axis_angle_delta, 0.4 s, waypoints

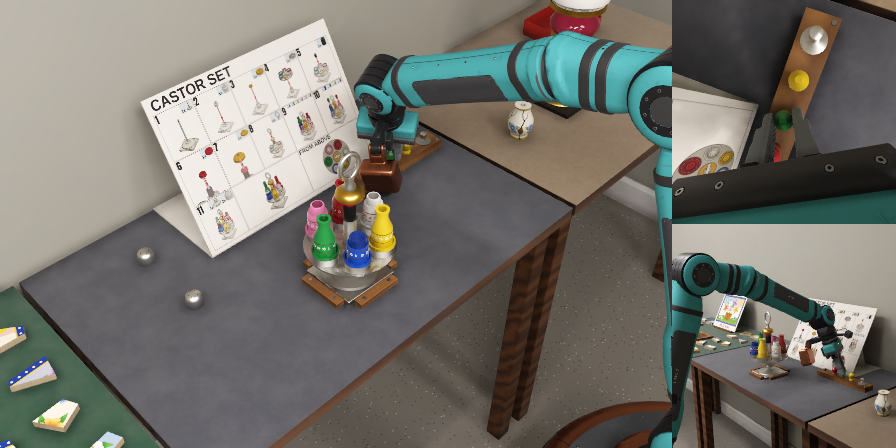R 786 181 44, 28 -24 -93, -64 -77 0, 20. Camera -358 830 1009, 68 -31 -66, -43 -90 -2

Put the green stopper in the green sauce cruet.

position: -0.3 0.5 4.0; gripper: 0.0
